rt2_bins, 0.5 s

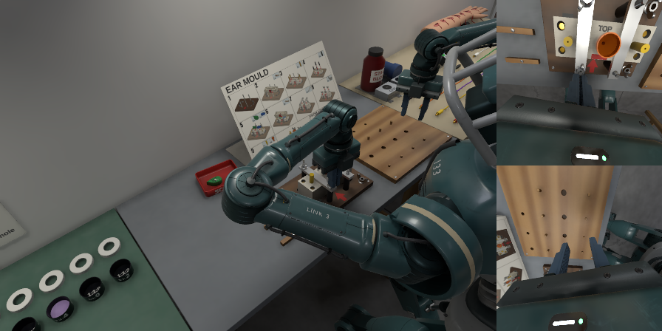R 338 -224 136, 0 0 -100, -95 -30 0, 38. L 333 110 88, -1 -1 -100, -15 -99 1, 3. Base. Camera -76 621 751, 63 -39 -67, -60 -79 -10

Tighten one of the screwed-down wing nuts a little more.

0 128 128 128 128 128 128 167 129 131 128 128 127 52 255 128 128 128
